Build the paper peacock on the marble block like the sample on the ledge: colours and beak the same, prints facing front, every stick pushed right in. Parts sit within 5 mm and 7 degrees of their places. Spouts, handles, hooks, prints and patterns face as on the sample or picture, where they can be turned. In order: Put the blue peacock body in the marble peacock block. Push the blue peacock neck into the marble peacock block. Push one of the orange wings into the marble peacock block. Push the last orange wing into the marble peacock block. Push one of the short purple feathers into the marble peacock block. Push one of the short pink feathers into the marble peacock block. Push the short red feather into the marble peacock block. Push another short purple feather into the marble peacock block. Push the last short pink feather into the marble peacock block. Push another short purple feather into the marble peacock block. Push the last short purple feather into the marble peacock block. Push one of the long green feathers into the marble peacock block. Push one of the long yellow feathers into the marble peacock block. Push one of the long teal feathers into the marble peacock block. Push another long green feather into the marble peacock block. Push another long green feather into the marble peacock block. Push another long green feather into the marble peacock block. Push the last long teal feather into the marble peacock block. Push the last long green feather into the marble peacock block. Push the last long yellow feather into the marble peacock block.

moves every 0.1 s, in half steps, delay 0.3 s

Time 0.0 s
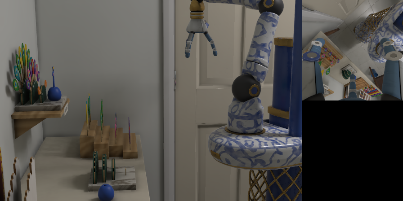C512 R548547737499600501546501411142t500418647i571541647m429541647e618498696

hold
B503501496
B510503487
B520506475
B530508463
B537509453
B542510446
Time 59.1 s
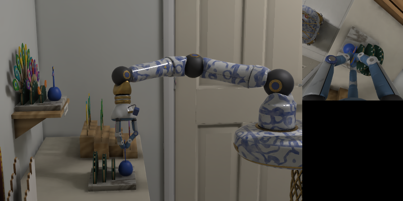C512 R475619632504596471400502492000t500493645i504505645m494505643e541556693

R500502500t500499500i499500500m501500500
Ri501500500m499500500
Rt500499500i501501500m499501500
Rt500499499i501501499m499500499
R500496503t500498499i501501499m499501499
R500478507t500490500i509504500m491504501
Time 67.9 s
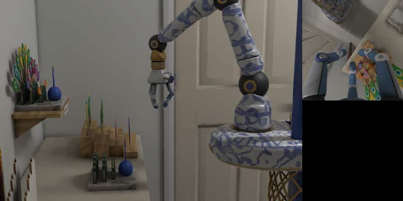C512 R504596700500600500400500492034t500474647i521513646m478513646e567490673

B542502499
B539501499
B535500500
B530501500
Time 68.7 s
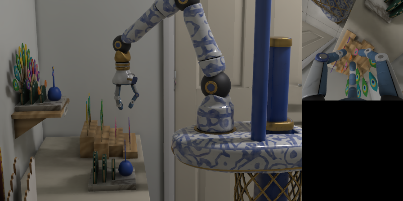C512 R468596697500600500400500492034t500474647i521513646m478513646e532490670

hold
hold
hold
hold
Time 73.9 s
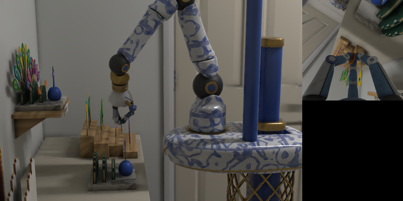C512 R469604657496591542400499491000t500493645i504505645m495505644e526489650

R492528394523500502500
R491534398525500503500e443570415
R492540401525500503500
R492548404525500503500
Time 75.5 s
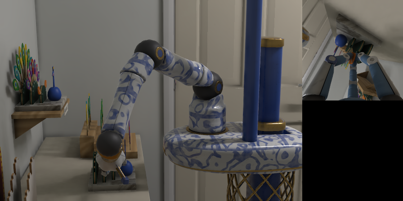C512 R465629603493557582400499492000t500493645i504505645m495505644e498535601

R504512512
R501514516503498500500
R500512517
R500510517
R498510516
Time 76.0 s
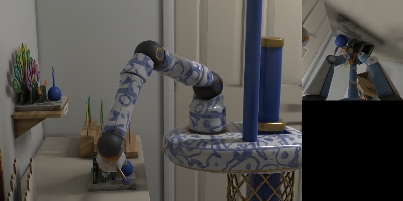C512 R466630604493556582400499492000t500493645i504505645m495505644e498535601

R498510516
R499510519
R498508520
R498510520
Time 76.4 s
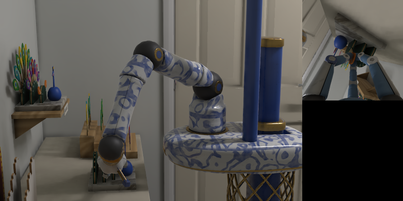C512 R466632607492556583400499491000t500493645i504505645m495505644e497536601

R499510519
R497508518
hold
hold
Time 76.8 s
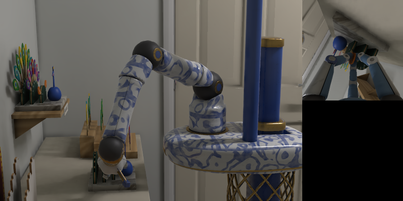C512 R465634610492556583400499491000t500493645i505505645m495505644e497536602

R499500504t500517490i481487485m519488486
R499498502t500499500i499500500m501500500
R496498499i501500500m499500500
R495498497t500499500i501500500m499500500
R499492484t500499499i501501499m499500499
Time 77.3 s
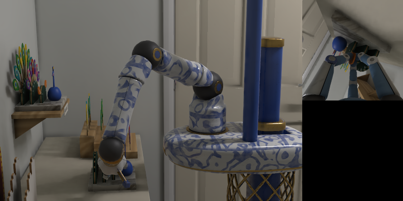C512 R465635611492556583400499491000t500493645i505505645m495505644e496535602

R501484474t500499499i501501499m499501499
R501478478t500492499i508504500m492504500
R498472496498500499500t500484500i513506501m487506501
R493460527496500499500t500486501i513505501
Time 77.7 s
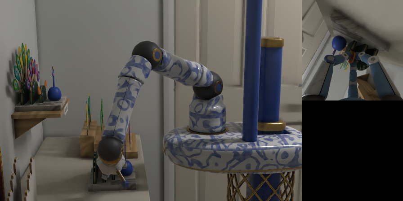C512 R464634610493556583400499492004t500489646i507506646m493506645e497536602

R489450554493500500500t500492501m491503502e499436550
R487444574491502499500
R488442587490502497500i502501500
R489444595491500499500m499501500
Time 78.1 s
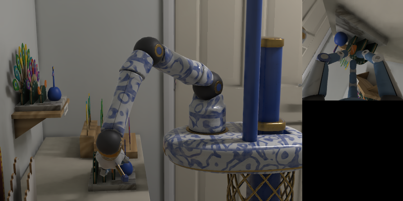C512 R464628610493557582400499491027t500476646i517511646m483511645e498531604

R491448596491500499500
R491454596490502497500
R491458599488502499500
R493462603490500500500
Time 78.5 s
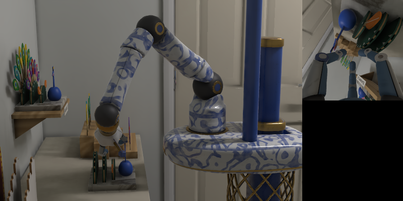C512 R461616627493563577400499491034t500474647i521513646m479512647e500514619

R496464603491500499500
R496468603490500497500
R496474603488500499500
R496478605490500500500
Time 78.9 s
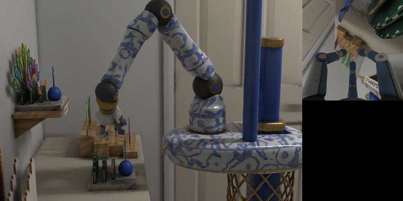C512 R459607649494569572400499492035t500474647i522513646m478513647e507501634

R496480605491500499500
R498486606490500497500
R498490606488500499500
R498494606488500499500
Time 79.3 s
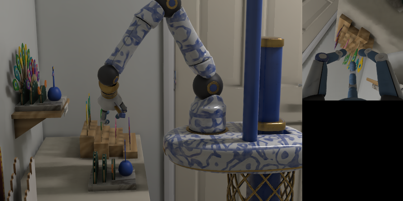C512 R459601672494575566400499492035t500474647i522513646m478513647e515494647

R498500606488500499500
R498506606488500499500
R498512606490500500500
R496520605490500500500
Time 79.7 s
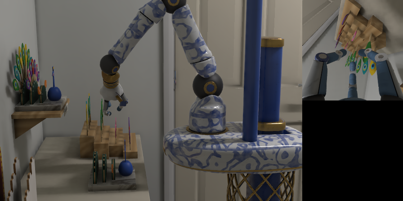C512 R458599695495581559400500492035t500474646i522513646m478513647e519491656

R495526604488500499500
R494534601488500499500e469524564
R492542597488500499500
R490550586488500499500
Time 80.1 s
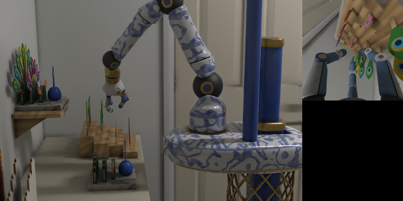C512 R458602718496585552400500492035t500474646i522513646m478513647e517493664

R488554575490498500500
R490548552494498501500
R493536527496500502500
R495518507
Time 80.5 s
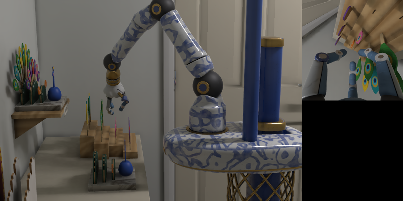C512 R456611739497590544400501492035t500474646i522513646m478513647e509500679

R500506500500500500500
hold
hold
R498508499t500503500i498499500m502498500
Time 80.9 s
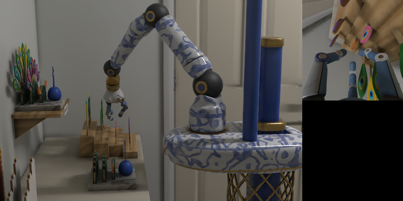C512 R455618747497591540400500492035t500474646i522513646m478513647e505506687

R500518497t500505500i496498500m504497500
R501528498
R501532498t500505500i496498500m504497500
R501534498t500505500i496498500m504498500
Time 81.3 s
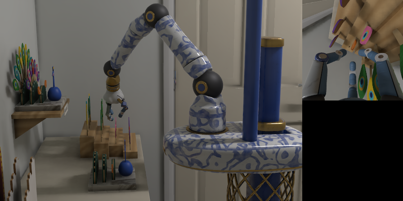C512 R455619747497591541400500492034t500475646i522513646m478513647e505506687

R501530498t500505500i496498500m504498500
R503522500t500505500i496497500m505498500
R502514501t500505500i496497500m505497500
R502506501t500505500i496497500m504497500
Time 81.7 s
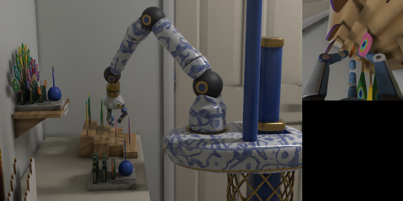C512 R455626746497591541400500492023t500481647i517510646m483510647e501509687

Rt500505500i496498500m505497500
R501500498t500505500i496498500m505497500
Rt500505500i496498500m505497500
Rt500499500i496497500m500499500
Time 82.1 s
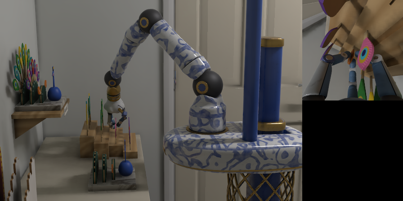C512 R455630746497591541400500492012t500487647i513507647m488507647e499511688

R502496501t500499499i495497500m499500499
R502484501i495496500
R500468500t500508496i493495495m509494495
R501450498t500522488i479487483m524485483
